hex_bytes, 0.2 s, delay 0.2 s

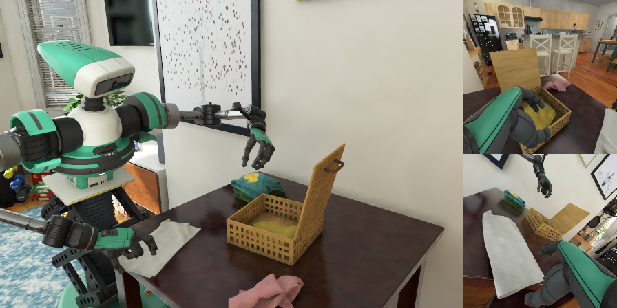R -274 574 838, 35 92 16, 85 -38 35, 80, tips 15 -1 124, 24 94 125, 6 94 125, -10 40 66, -21 39 60. L 52 411 1117, -41 78 -47, -62 14 78, 40, tips 15 -19 124, 24 -74 125, 6 -74 125, -10 -40 66, -21 -39 60. Camera 1352, -1 32 95, 100 3 0

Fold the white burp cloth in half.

7D87DD88C72586F7102B4800800800800800800800800800800800800800800800800800800800800800958800800800800800800800800800800800800800800800
